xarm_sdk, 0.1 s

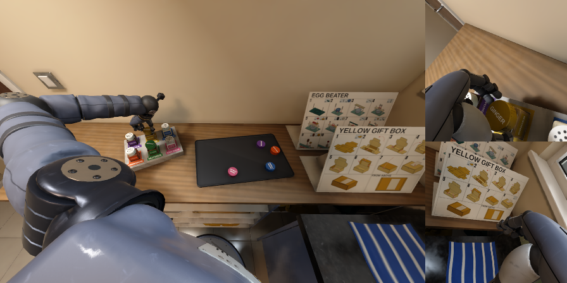R 379 -381 370, 0 0 -100, 100 0 0, 96, tips 15 -12 123, 21 106 124, 4 106 125, -13 107 122, -28 104 102. L 361 619 99, 1 0 -100, 23 -97 0, 51, tips 15 -13 124, 24 -80 125, 6 -80 125, -10 -40 66, -22 -39 59. Base. Head 34 50. Camera 114 42 635, 53 35 -77, 55 -83 0
right.set_servo_cartesian([378.8, -381.0, 369.7, -180.0, 0.0, 90.0])
right.set_gripper_position(850)
right.move_thumb(14.9, -12.0, 123.1)
right.move_index(21.1, 105.6, 124.2)
right.move_middle(4.0, 106.3, 125.3)
right.move_ring(-12.5, 106.7, 121.6)
right.move_little(-28.2, 104.4, 102.2)
left.set_servo_cartesian([360.8, 619.1, 99.2, 180.0, -0.7, 13.0])
left.set_gripper_position(455)
left.move_thumb(14.7, -13.4, 124.4)
left.move_index(23.7, -80.0, 125.4)
left.move_middle(6.2, -79.6, 124.9)
left.move_ring(-9.8, -40.5, 65.7)
left.move_little(-21.6, -39.0, 59.2)
base.move(0.0, 0.0, 0.0)
head.move(33.5, 50.4)

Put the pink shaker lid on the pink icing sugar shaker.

right.set_servo_cartesian([378.7, -381.3, 369.7, -180.0, 0.0, 90.0])
left.set_servo_cartesian([360.7, 618.0, 98.8, 180.1, -0.1, 32.5])
left.set_gripper_position(459)
left.move_thumb(14.2, -12.7, 124.4)
left.move_index(23.7, -80.5, 125.4)
left.move_ring(-9.9, -40.6, 65.4)
left.move_little(-21.4, -38.9, 59.1)
